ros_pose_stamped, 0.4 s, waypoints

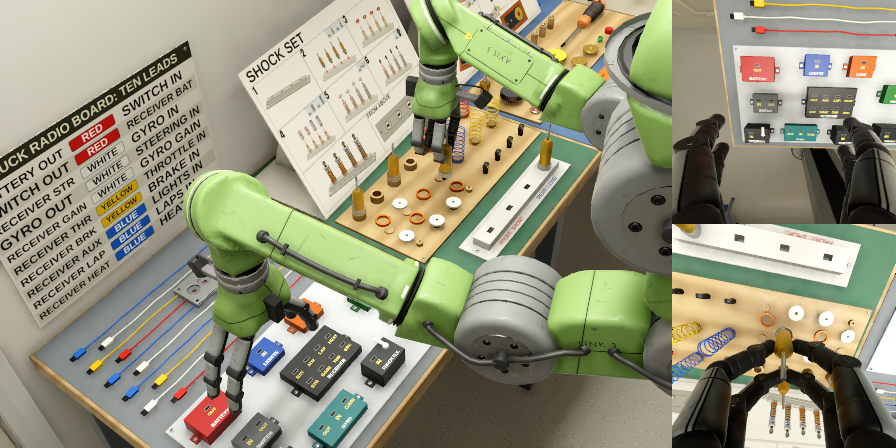R 542 -209 105, 1 0 -100, -20 98 0, 14, tips 19 -15 146, 18 15 146, -18 6 143, -18 -6 143. L 472 311 152, 0 0 -100, 0 -100 0, 126, tips 18 74 147, 18 -74 147, -18 -74 147, -18 74 147. Base. Camera 3 664 910, 49 -54 -69, -79 -61 -8
right_pose: {position: {x: 0.5418, y: -0.2089, z: 0.1053}, orientation: {x: -0.101, y: 0.995, z: 0.000, w: 0.006}}
right_gripper: {position: 0.0143}
right_thumb: {thumb_x: 0.0187, thumb_y: -0.0150, thumb_z: 0.1462}
right_index: {index_x: 0.0184, index_y: 0.0153, index_z: 0.1462}
right_middle: {middle_x: -0.0184, middle_y: 0.0061, middle_z: 0.1427}
right_ring: {ring_x: -0.0184, ring_y: -0.0059, ring_z: 0.1429}
left_pose: {position: {x: 0.4717, y: 0.3105, z: 0.1518}, orientation: {x: 1.000, y: 0.000, z: 0.000, w: 0.001}}
left_gripper: {position: 0.1261}
left_thumb: {thumb_x: 0.0184, thumb_y: 0.0740, thumb_z: 0.1466}
left_index: {index_x: 0.0184, index_y: -0.0741, index_z: 0.1465}
left_middle: {middle_x: -0.0184, middle_y: -0.0741, middle_z: 0.1465}
left_ring: {ring_x: -0.0184, ring_y: 0.0741, ring_z: 0.1465}
base: {forward: 0.0000, left: 0.0000, turn_left: 0.000}

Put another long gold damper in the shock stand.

right_pose: {position: {x: 0.4613, y: -0.2661, z: 0.0935}, orientation: {x: -0.101, y: 0.995, z: -0.001, w: 0.000}}
right_gripper: {position: 0.0000}
right_thumb: {thumb_x: 0.0187, thumb_y: -0.0034, thumb_z: 0.1413}
right_index: {index_x: 0.0184, index_y: -0.0016, index_z: 0.1392}
right_middle: {middle_x: -0.0184, middle_y: -0.0007, middle_z: 0.1396}
right_ring: {ring_x: -0.0184, ring_y: 0.0000, ring_z: 0.1405}
left_pose: {position: {x: 0.4718, y: 0.3107, z: 0.1518}, orientation: {x: 1.000, y: 0.000, z: 0.000, w: 0.001}}
base: {forward: 0.0001, left: 0.0001, turn_left: 0.000}
